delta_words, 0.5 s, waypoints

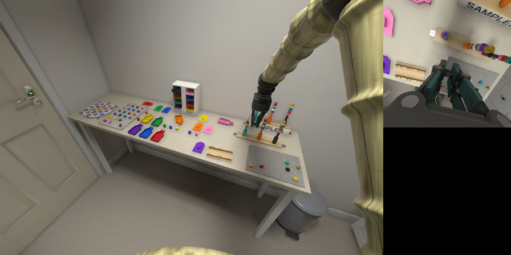R 345 479 661, 0 100 0, 94 0 -33, 14. Camera 1455, 0 62 79, 100 0 0

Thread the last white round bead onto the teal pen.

R left 3 up 20 away 77 cw 3 close 14
